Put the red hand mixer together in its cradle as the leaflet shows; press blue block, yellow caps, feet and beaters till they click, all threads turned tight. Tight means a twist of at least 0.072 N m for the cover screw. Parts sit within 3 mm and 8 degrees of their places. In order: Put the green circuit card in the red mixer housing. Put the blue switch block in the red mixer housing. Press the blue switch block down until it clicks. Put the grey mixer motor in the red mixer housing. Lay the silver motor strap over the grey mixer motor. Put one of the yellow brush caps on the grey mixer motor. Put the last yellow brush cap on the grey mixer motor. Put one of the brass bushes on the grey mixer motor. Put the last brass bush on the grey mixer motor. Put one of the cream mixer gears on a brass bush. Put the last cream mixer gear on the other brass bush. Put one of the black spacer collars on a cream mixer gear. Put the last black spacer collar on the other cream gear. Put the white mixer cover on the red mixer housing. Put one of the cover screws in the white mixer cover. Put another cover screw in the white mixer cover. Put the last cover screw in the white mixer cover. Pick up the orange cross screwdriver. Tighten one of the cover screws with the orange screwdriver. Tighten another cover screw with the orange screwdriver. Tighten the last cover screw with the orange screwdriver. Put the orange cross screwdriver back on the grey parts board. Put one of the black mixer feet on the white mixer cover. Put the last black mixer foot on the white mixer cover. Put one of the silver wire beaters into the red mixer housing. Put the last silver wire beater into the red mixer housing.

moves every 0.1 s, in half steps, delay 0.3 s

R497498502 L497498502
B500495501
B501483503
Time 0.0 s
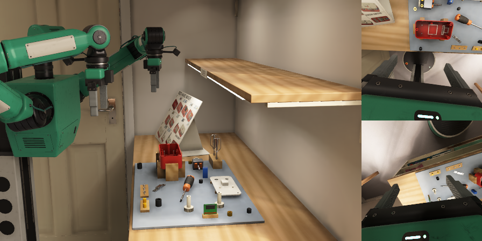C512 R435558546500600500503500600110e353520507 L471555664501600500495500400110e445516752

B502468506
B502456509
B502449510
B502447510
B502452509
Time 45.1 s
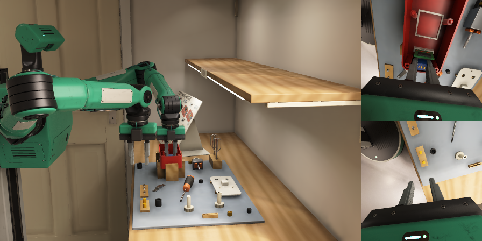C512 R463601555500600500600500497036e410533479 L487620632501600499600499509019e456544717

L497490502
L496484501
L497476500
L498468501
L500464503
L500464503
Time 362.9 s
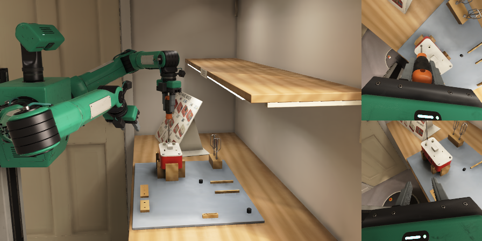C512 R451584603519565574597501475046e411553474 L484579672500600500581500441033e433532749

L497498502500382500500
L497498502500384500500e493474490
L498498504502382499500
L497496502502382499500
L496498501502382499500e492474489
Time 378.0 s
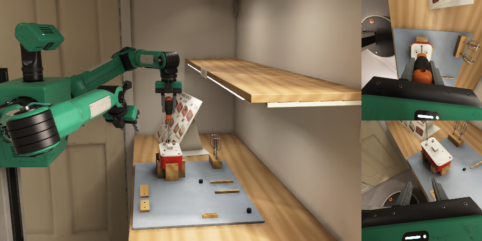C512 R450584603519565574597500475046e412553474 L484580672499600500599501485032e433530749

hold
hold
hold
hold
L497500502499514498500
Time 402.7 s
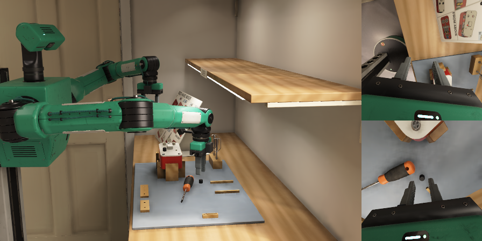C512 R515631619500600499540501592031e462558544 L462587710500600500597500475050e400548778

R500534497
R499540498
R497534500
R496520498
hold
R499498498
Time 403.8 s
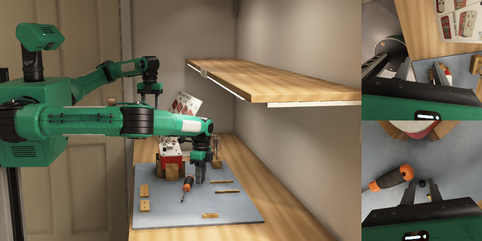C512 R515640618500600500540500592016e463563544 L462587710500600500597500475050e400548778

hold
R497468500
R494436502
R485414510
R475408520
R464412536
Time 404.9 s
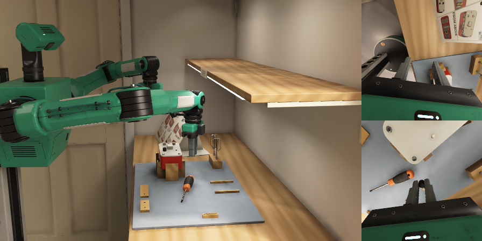C512 R505613630501600500540500592014e462549547 L462587710500600500597500475050e400548778

R459502542
R475510523
R485510510501500502500
hold
hold
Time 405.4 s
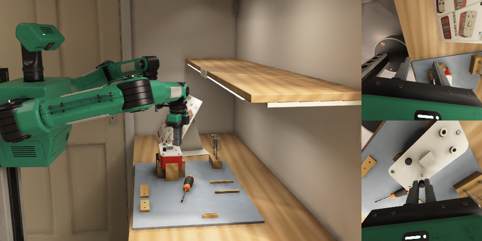C512 R492611643501600500540500592014e462545555 L462587710500600500597500475050e400548778

hold
R497504495
R497512495
R498512497
R499506498
R499502498
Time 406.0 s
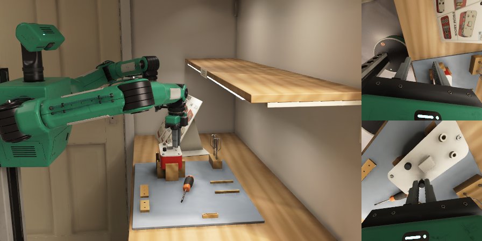C512 R492613643500600500540500592014e462546555 L462587710500600500597500475050e400548778

hold
R498498497
hold
hold
hold
R499500498
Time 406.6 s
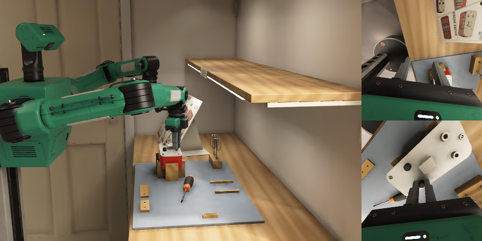C512 R492614643500600500540500592014e462547555 L462587710500600500597500475050e400548778

R498504497
R498506497
R499498498
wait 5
R496498498
R496496498
R496494498
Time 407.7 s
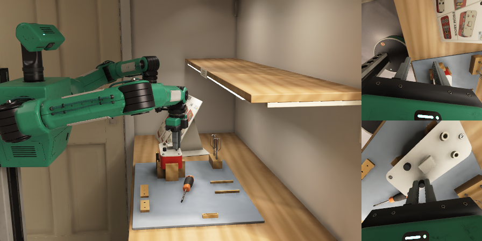C512 R492614643500600500540500592014e462547555 L462587710500600500597500475050e400548778

R496496498
R496498498
hold
hold
R497498500
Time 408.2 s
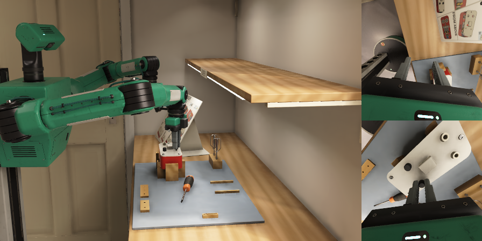C512 R491614643500600500540500592014e462547555 L462587710500600500597500475050e400548778

hold
R497502500
R497504500
R498506497
R498506497
R499498498
hold
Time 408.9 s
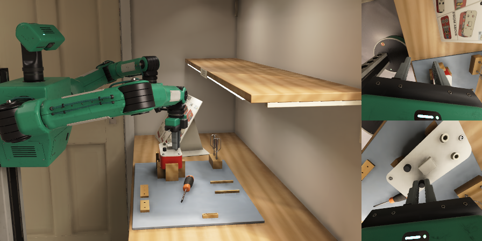C512 R491614643500600500540500592014e462547555 L462587710500600500597500475050e400548778

R496494498
hold
hold
hold
hold
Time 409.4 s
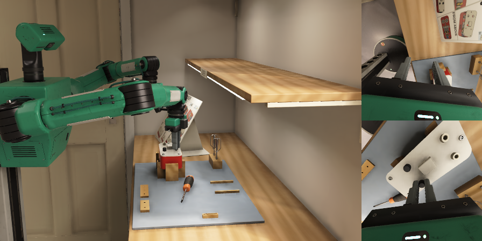C512 R491614643500600500540500592014e462547555 L462587710500600500597500475050e400548778

hold
R498500497
R498502497
R498504497
R499504498
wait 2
R498504497
R498508497
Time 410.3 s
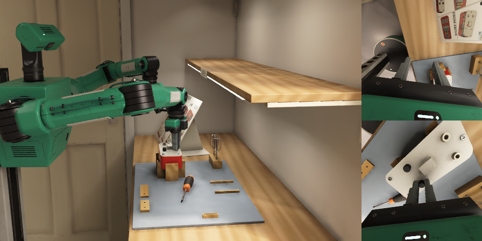C512 R491615643500600500540500592014e462548555 L462587710500600500597500475050e400548778

R498512497
R498516497
hold
hold
R498508497
R498500497
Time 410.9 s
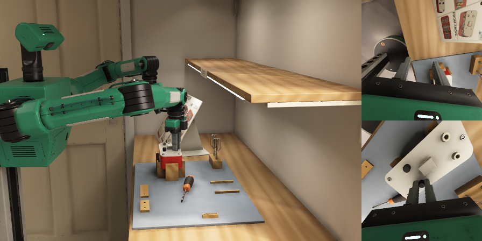C512 R491615643500600500540500592014e462548555 L462587710500600500597500475050e400548778

hold
hold
hold
hold
R498500497500500500510 L523496484508512497494
R498496497500500500507 L551494468514526495500
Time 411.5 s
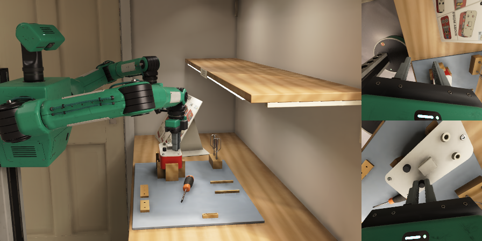C512 R491615643500600500540500592014e462548555 L462587710500600500597500475050e400548778

R498484497 L573496455520536493500
R497470495 L586496451522540489500
R493460483 L589498449521544488500e581470438
R484456464 L590500448520544483500
R476462436 L589500446519544482500
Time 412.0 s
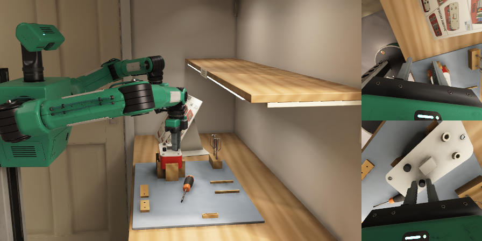C512 R492614643500600500540500592021e462546555 L474586703505599510590500456044e416543768

R470468413 L593502444519544482500
R468474400 L594504443518544480500
R467482396e469486404 L594506443515544477500e546496447
R466486397 L591510445513544476500
R464488395 L591512445511544477500
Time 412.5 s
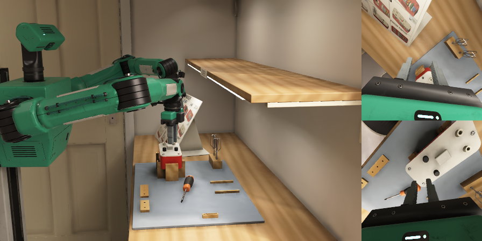C512 R486604628500600500540500592021e458541536 L499587689526594522565500424044e434539752

R464490395499500498500 L590518443510544476500
R466494394 L587524443507542475500
R465494392e443506410 L576534451504538478500
R465496392498500501500e436508410 L563542460502530482500
R464496395e432512416 L539544475501520487500
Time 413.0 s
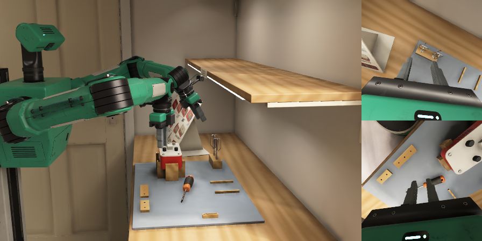C512 R477601600501600501540499592021e445540509 L525591674552584517530501405044e444542740

R464498395e428518419 L518544487500510493500
R463498396e421518424 L505526497499504496500
R464500398 L500510500
R471502415
R478502435
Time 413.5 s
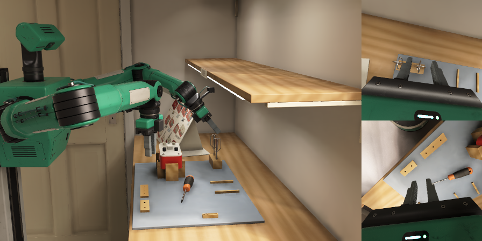C512 R468601571500600501540499592021e425544485 L537602666563577507511500401044e448548737

R488502467
R494500492
hold
hold
R498498501
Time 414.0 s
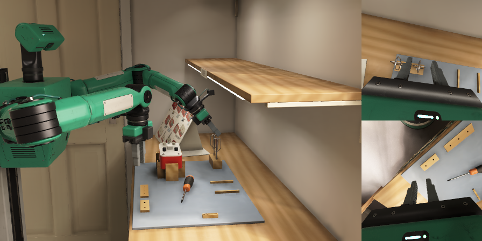C512 R463601554500600501540499592021e413548476 L537602666564577507511500401044e448549737

hold
L497496502
R498498504 L498496504
hold
hold
hold
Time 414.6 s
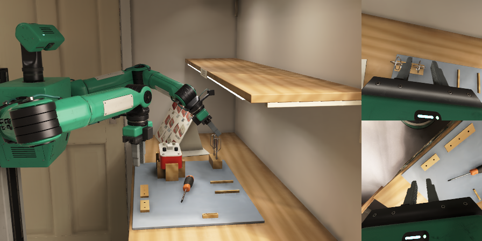C512 R463602555500600500540500592021e413548476 L537602666564577507511500401044e448549737

L497514502500502500500
L496530505
L498542504500502500500
L500544503
R498498501 L498542501
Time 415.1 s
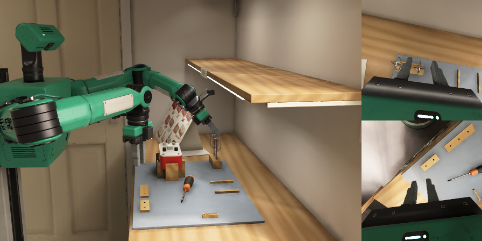C512 R463601555500600500540500592021e413548476 L537605666564577507510500400044e448550738

L496534501
L496520501
hold
L498498501
L498498501500500500460
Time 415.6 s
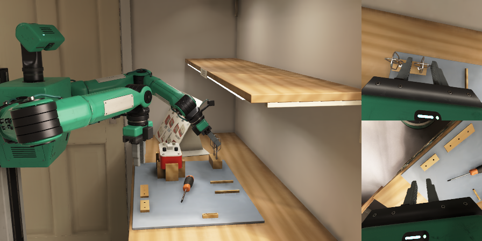C512 R463601555500600500540500592021e413548476 L537616667564577506509500400044e448555738

L498498501500500500460
L498498501499500498460
L498498504500500500490
L498498504500500500490
L497498502500500500490
hold
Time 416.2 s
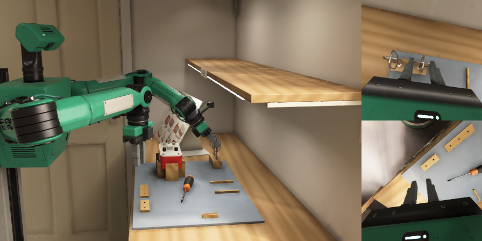C512 R463601555500600500540500592021e413548476 L537616667564576506509500400035e448555738

hold
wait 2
L500482503
L500464503e499476496
L497450502e498472497
L494442502
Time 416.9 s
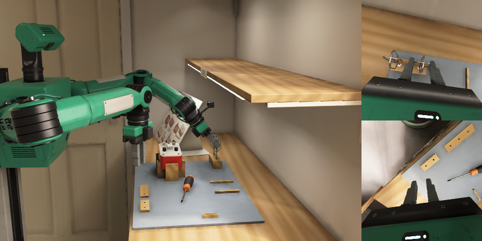C512 R463601555500600500540500592021e413548476 L537616667564577505509499400035e448555738

L487428502
L475414503
L453414499
L433426499
L416440499
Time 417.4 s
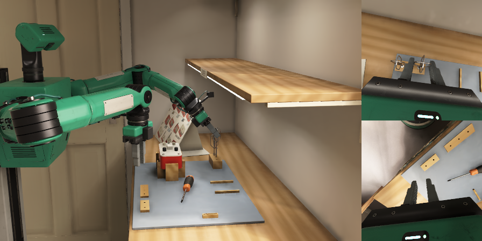C512 R463601555500600500540500592021e413548476 L536600667564577505509499400035e445546740

L404454500
L397468500e469470525
L394478499e470476524
L396486498
L407496500
